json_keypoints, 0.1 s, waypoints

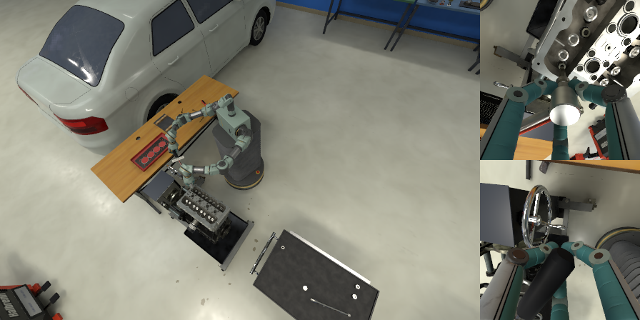R 600 -210 947, 23 -2 -97, -96 13 -23, 5, tips 0 -11 147, 9 5 147, -9 5 147. L 652 197 981, 17 5 -98, 17 98 8, 15, tips 0 21 146, 12 -5 145, -12 -6 145. Base. Camera 627 1046 2515, -25 -43 -87, -78 62 -9
{"right": {"points": [572.0, -207.2, 1063.9, 611.8, -211.6, 950.1, 587.6, -208.2, 944.3], "thumb": [0.0, -10.9, 146.5], "index": [8.9, 5.4, 146.8], "middle": [-9.0, 4.9, 146.5]}, "left": {"points": [632.0, 191.0, 1098.8, 655.2, 214.5, 982.1, 649.4, 180.0, 979.3], "thumb": [0.0, 20.7, 145.6], "index": [11.8, -4.8, 145.1], "middle": [-11.8, -5.8, 145.2]}, "base": [0.0, 0.0, 0.000]}

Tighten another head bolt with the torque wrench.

{"right": {"points": [586.4, -208.2, 1068.3, 626.7, -211.8, 954.8, 605.7, -209.7, 949.3], "thumb": [0.0, -9.2, 145.7], "index": [9.0, 5.3, 146.2], "middle": [-8.1, 2.3, 146.0]}, "left": {"points": [631.7, 191.5, 1100.5, 654.5, 220.8, 984.1, 648.7, 174.8, 980.7], "thumb": [1.0, -14.3, 122.6], "index": [-17.8, 22.4, 112.5], "middle": [15.2, 14.0, 122.4]}, "base": [0.1, -0.4, 0.000]}
